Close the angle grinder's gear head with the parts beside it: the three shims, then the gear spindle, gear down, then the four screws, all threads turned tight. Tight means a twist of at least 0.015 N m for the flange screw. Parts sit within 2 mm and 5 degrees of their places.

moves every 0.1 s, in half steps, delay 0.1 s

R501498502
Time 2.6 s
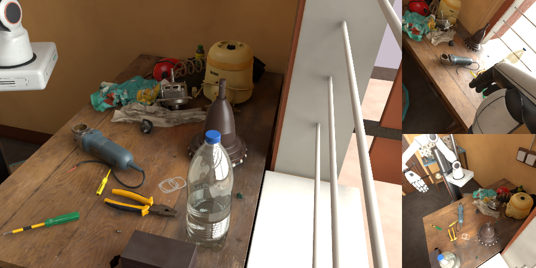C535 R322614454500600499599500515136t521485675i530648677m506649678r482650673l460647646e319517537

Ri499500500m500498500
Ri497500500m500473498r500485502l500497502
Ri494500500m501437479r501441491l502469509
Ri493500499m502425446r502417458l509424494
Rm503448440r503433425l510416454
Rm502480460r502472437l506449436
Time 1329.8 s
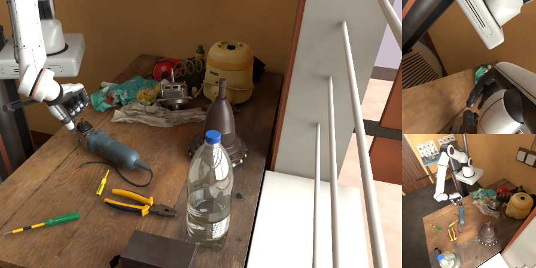C535 R402672507527595515478491597000t525552655i527581656m508562606r486557594l470555584e373540536

R500498502i499500500m501500500
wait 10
R501502502
hold
R500498502
hold
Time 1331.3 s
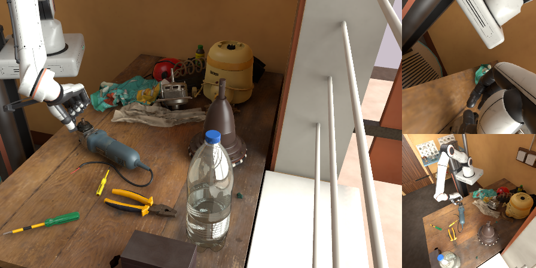C535 R402672507527595515478491597000t525552655i526581656m509562605r486557594l470555584e373540536

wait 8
R500500502
hold
hold
R503498497494504501500
R506496491488508499500
R508498492488508497500
R505500495490506498500
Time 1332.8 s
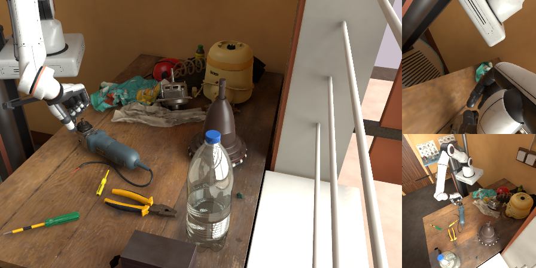C535 R403671505528596508482497598000t525552655i526581656m509562605r486557594l470555584e372538538

R500500498
R500498500
hold
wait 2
R500500502
R500502502
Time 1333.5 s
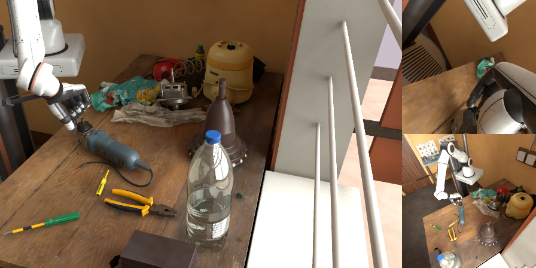C535 R404672505528596505484500599000t525552655i526581656m509562605r486557594l470555584e372537539

R500502502
hold
R500500502
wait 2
Rt500502500i500498500
Rt500505500i500496500
Ri500495500
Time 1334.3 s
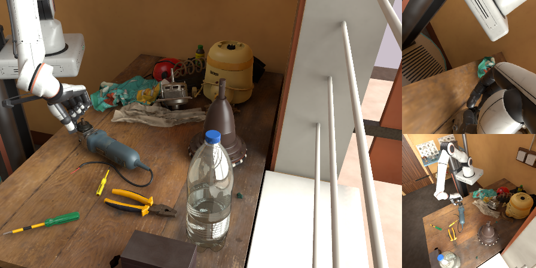C535 R403672504528596505484500599000t524554654i526580657m509562605r486557594l470555584e372537538

Rt500504500i500495500
Rt500499500i500498500
Rt500501499i500498499m500500499r500500498l500500499
Rt500502498m500500495r500500496l501500496
Rt501504498i501497498r500500496
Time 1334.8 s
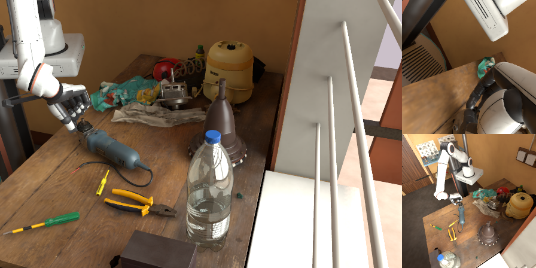C535 R403672505528596505484500599000t524555655i526577657m509562603r486557592l470555583e372537539

Rm500500495r500500496l501501496
Rm500500496r500500496l501501497
R501498502499502498500t501506497i501495497m500500496r500501496l501501497
R500498502499504498500t500505498i500496498m500500496r500501496l500501497
R500498502500516500500m500500496r500501496l500501497
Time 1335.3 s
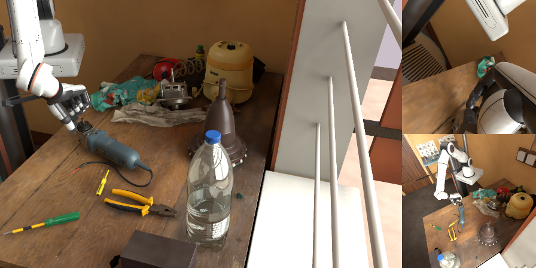C535 R404672505529596504485500599000t525555654i526577656m509562596r486557586l470557577e371537539

R500498502500530500500t500503499i500498499m500501496r500501497
R499498504500536500500m500501499r500502498
R501498504500536500500t501504498i501497498m500501500
R499500504500536500500i501496498m500500499r499502498l500501499
R499500504498534500500t502505497m500500498l500501498
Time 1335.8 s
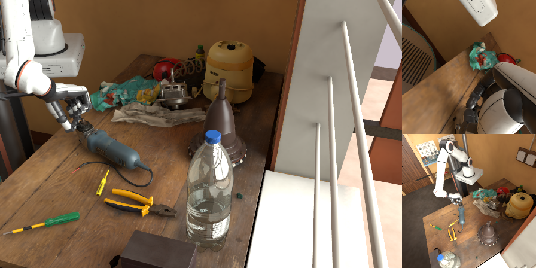C535 R404672504528596495517500599000t524556655i527578656m509563593r486559583l470558575e367534541

R499500504498520500500t501506497i500495498m500501497r499502498l500501498
Rr500501498
R499500504500500498500i501495498r500501498
Rt502507497m500500499
R500500502
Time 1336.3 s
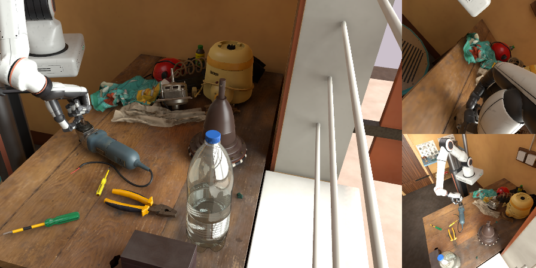C535 R403672504528596492526500597000t524556655i526577656m509564589r486561580l469559573e365532542

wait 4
R501500502500498500500t501503499i500497499
R502498500500492500500t499500500i500499500
R500498500500470500500t500499500i500501500
R500500498500446500500t500498500i500502500
R500500498500436500500
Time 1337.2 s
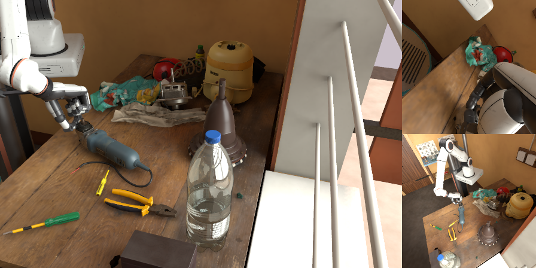C535 R403672505530595497509500600000t523555655i526578656m509564589r486561580l469559573e368535540

R500500498500434502500i500502500m500498507r500499502l500499502
R500500498500432502500m500499508r500497509l501497508
R502500499500436502500t501500500m500500508r500498506l501498505
R502502500500460502500m500500503
R502500500500486502500m499500503r500500503l500500502
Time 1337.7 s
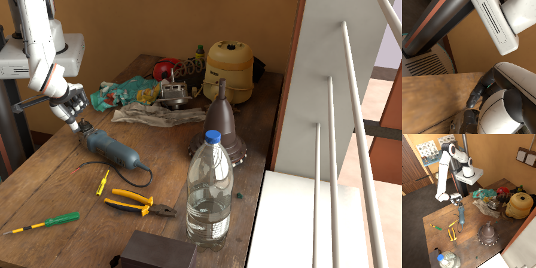C535 R404672505527595514452501588000t524554655i526580657m509563598r486558587l469556579e377539538

Rm499500503
R500500502t500499500m500500503
Rm500500503r500500503l501500502
Rm500500503l501500502
Rt500504500i500495500m500500504r500499504l501499504
